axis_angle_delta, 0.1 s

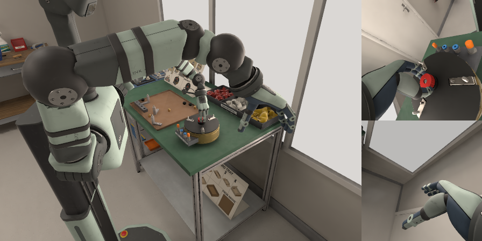R 525 -249 458, 0 0 -100, 100 0 0, 81, tips 13 -10 103, 18 89 104, 3 89 105, -11 90 102. L 458 351 109, 1 -1 -100, -8 100 -1, 29, tips 12 -18 104, 20 -60 105, 6 -60 106, -8 -36 47. Base. Camera 336 -665 762, 1 84 -54, 100 -6 -7

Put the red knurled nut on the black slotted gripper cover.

right position: 0.0 0.0 0.0
left position: -0.1 0.1 0.0; rotation: 0.25 0.54 0.80 1.2; gripper: 1.5; thumb: 0.2 -0.9 -0.2; index: -0.1 0.6 -0.1; middle: 0.0 0.5 -0.2; ring: 0.0 0.0 0.0
base: 0.0 0.0 0.0
